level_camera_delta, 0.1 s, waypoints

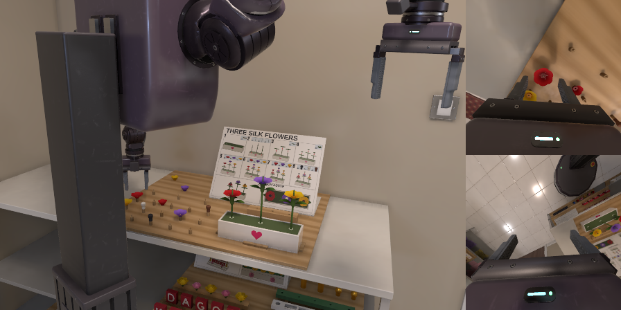R 312 84 661, 0 100 0, -70 0 71, 110. L -353 546 1346, 0 100 0, 99 0 15, 62. Base. Camera 622, 1 29 96, 100 -3 0

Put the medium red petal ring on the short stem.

R500500500 L500525499500500501494 B500500501
